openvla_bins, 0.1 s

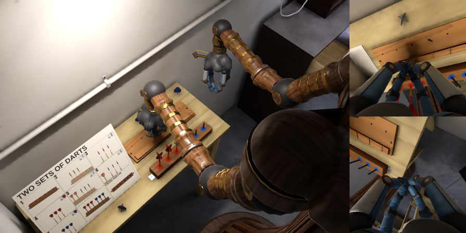R 188 -134 1668, -4 83 56, 92 -19 35, 14, tips 0 -16 179, 16 0 179, 0 17 179, -16 0 179. L -92 64 1549, -6 56 83, 32 -78 54, 0, tips 0 9 179, 9 0 178, 0 -9 180, -10 0 179. Base. Camera 1431, 3 -54 -84

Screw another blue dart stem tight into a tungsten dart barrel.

128 128 128 128 128 128 18 128 128 128 128 128 128 128 128 128 128 128 128 150 122 126 129 127 126 0 128 128 128 128 128 128 128 128 128 128 128 128 128 128 128
